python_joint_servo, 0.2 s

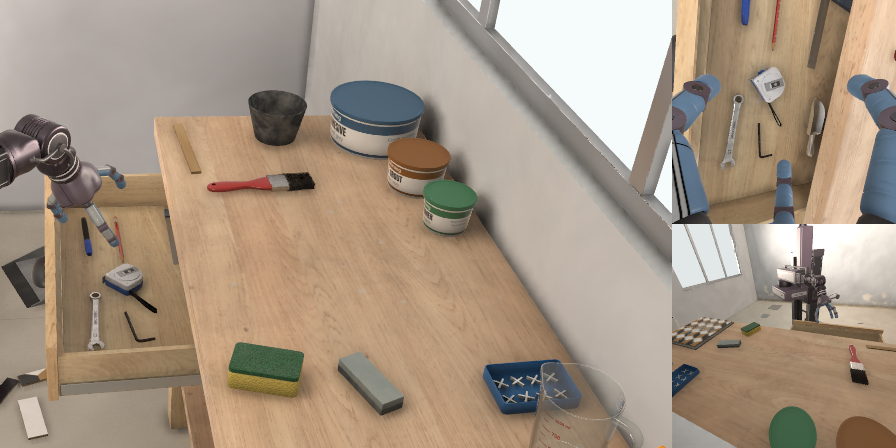R joints -91 37 37 0 -57 60, 37 647 916, -1 54 -84, 86 43 27, 126, tips 0 -71 147, 61 35 147, -61 35 147. Torso joints 643. Camera 1149 -548 1935, -39 75 -53, 85 52 11
arm.servo_j([-1.591, 0.037, 0.037, 0.001, -0.999, 1.056])
arm.gripper.move(0.126)
arm.move_thumb(0.000, -0.071, 0.147)
arm.move_index(0.061, 0.035, 0.147)
arm.move_middle(-0.061, 0.035, 0.147)
torso.move(0.643)

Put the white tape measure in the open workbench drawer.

finish()
